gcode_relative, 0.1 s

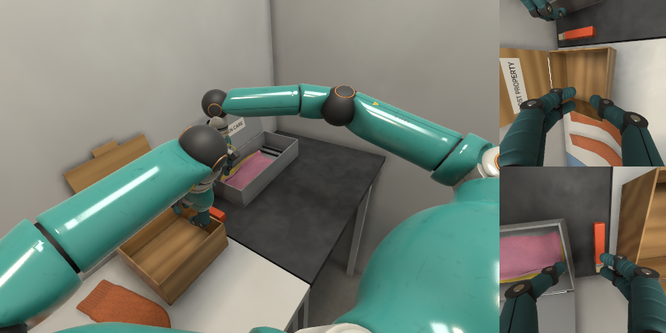R 638 60 930, 13 10 -99, -20 98 7, 50, tips 0 -34 146, 12 33 147, -12 33 147. L 484 220 1003, 50 10 -86, -84 -16 -51, 20, tips 0 19 146, 12 -18 147, -12 -18 147. Base. Camera 59 322 1392, 68 -45 -57, -61 -79 -11

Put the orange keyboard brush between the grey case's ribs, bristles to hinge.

T1 G91 G1 X0.0 Y0.0 Z0.0 A0.0 B0.0 C0.0 S50.3
T2 G91 G1 X0.0 Y0.0 Z0.0 A0.0 B0.0 C0.0 S19.7
M100 (base) 0.0 0.0 1.3
